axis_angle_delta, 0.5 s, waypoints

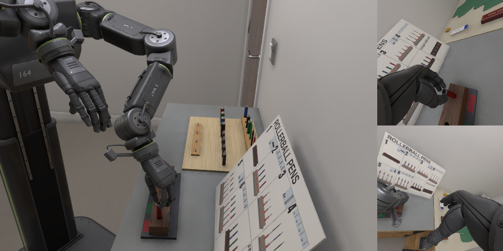R 510 -149 349, 0 0 -100, 100 0 0, 81, tips 13 -10 103, 18 89 104, 3 90 105, -11 90 102, -24 88 86. L 584 -33 92, 0 2 -100, -100 9 0, 13, tips 12 -26 104, 20 -51 105, 5 -52 106, -9 -36 47, -18 -35 43. Base. Camera 977 -480 616, -51 73 -46, 81 58 2

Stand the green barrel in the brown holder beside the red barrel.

right position: 0.0 0.0 0.0; rotation: -0.90 -0.10 -0.42 0.1
left position: -0.3 7.7 3.2; rotation: -0.96 0.02 -0.28 0.9; gripper: 2.4; thumb: 0.1 0.5 0.0; index: 0.0 -0.7 0.0; middle: 0.0 -0.6 0.0; ring: 0.0 0.1 0.7; little: 0.0 0.2 0.7
base: 0.0 0.0 -0.1
